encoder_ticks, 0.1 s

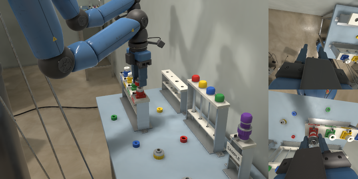R joints -30 5 102 0 -107 -166, 412 -22 195, 1 0 -100, -29 96 0, 36. L joints 25 19 88 0 -108 -29, 506 411 225, 0 -1 -100, -7 -100 1, 40. Torso joints 834. Base. Camera 192 -887 584, 20 88 -43, 97 -24 -4
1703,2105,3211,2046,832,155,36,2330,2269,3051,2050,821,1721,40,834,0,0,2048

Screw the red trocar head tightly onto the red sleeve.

1703,2101,3194,2046,853,156,1,2330,2269,3050,2050,822,1721,40,835,0,0,2048
